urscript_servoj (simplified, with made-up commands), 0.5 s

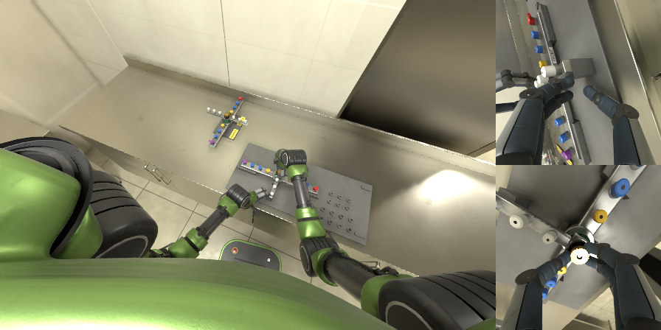R joints -20 8 88 7 -59 168, 541 -42 101, -4 -3 -100, -86 -51 5, 16, tips 0 -17 144, 12 17 147, -12 16 146. L joints -26 -18 103 4 -73 -19, 405 16 65, 56 -55 -62, -44 43 -79, 13, tips 0 16 145, 12 -14 146, -12 -14 146. Torso joints 824. Base. Camera 96 16 941, 46 12 -88, 24 -97 0
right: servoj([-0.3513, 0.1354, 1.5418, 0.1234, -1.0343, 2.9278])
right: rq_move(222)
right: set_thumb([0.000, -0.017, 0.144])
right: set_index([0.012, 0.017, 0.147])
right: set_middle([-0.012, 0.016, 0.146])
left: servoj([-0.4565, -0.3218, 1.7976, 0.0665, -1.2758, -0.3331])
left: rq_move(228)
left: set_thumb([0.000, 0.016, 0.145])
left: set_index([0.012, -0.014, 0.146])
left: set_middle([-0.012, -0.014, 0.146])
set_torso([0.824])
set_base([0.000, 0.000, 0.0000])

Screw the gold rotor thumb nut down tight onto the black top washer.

right: servoj([-0.2810, 0.1745, 1.4963, 0.4960, -1.2420, 2.2315])
right: rq_move(204)
right: set_thumb([0.000, -0.021, 0.145])
right: set_index([0.012, 0.020, 0.147])
right: set_middle([-0.012, 0.020, 0.146])
left: set_index([0.012, -0.015, 0.147])
left: set_middle([-0.012, -0.015, 0.147])
set_base([0.000, 0.000, 0.0003])
